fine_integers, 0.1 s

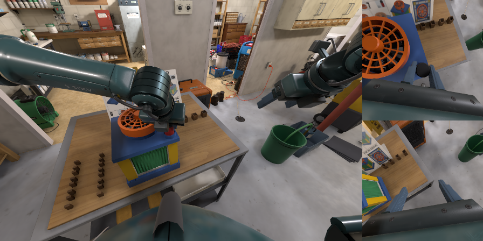R 421 -316 330, 54 0 -84, -2 -100 -1, 80. L 424 14 260, 49 -9 -87, -17 -99 0, 31. Base. Head -4 41. Camera 113 -6 549, 75 -5 -66, -7 -100 0
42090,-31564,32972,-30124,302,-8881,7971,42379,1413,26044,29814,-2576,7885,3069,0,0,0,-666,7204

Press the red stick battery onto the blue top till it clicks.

42072,-31566,32957,-30122,303,-8885,7971,42278,1419,25644,29819,-2604,7898,77,7,-12,1,-669,7204
